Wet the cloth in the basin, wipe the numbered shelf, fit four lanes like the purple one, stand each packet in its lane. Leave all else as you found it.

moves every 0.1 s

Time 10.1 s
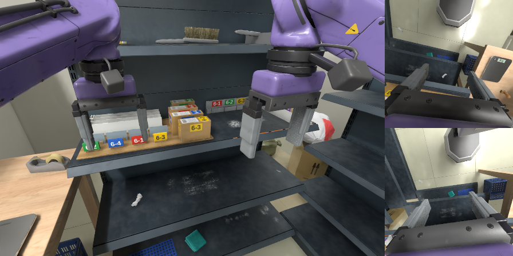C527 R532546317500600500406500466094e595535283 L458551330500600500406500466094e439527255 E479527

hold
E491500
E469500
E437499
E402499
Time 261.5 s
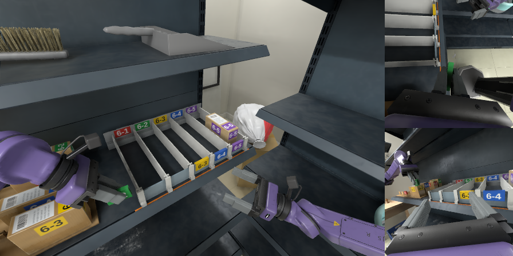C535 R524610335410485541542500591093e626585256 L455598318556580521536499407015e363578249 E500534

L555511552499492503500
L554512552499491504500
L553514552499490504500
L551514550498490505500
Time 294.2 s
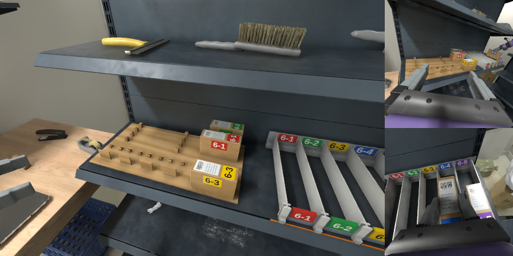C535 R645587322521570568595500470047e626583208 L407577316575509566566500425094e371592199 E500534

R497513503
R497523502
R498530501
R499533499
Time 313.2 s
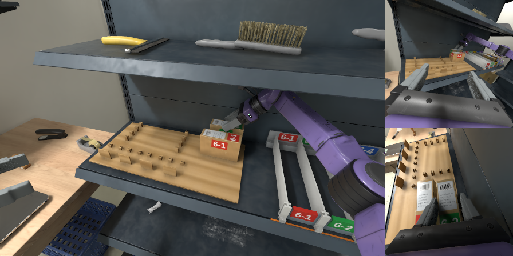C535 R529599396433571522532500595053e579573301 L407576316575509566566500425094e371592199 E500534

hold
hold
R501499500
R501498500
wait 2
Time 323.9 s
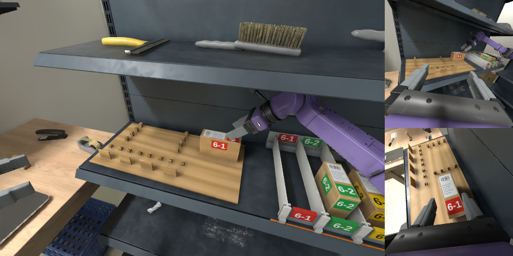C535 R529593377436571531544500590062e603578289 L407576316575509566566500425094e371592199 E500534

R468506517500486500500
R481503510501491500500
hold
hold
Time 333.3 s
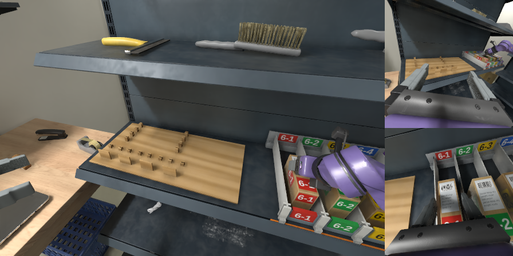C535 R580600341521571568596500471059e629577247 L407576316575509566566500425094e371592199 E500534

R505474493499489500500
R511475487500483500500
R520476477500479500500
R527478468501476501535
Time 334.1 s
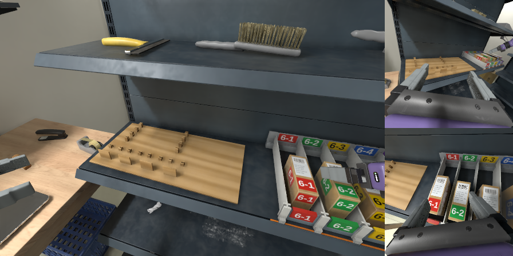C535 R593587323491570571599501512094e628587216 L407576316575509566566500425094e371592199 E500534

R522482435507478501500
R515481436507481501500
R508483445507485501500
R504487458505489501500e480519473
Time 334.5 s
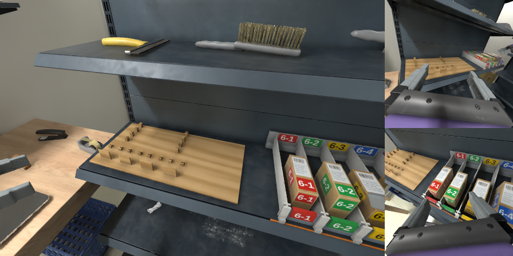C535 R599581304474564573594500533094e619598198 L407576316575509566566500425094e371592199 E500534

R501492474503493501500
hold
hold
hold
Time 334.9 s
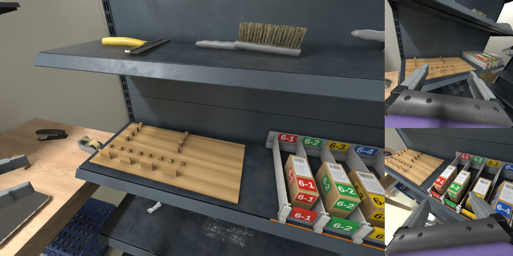C535 R599579297470561573592500539094e616601194 L407576316575509566566500425094e371592199 E500534

hold
hold
hold
hold
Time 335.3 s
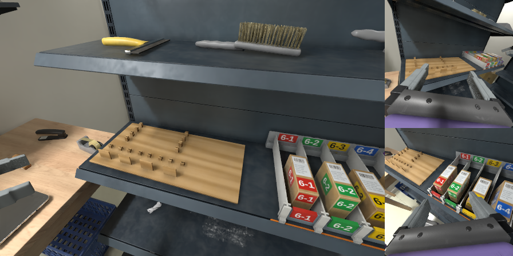C535 R599579297469561573592500539094e616601194 L407576316575509566566500425094e371592199 E500534

hold
hold
hold
hold
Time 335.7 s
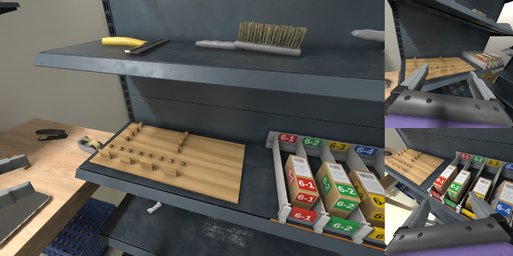C535 R599579297469561573592500539094e616601194 L407576316575509566566500425094e371592199 E500534

done
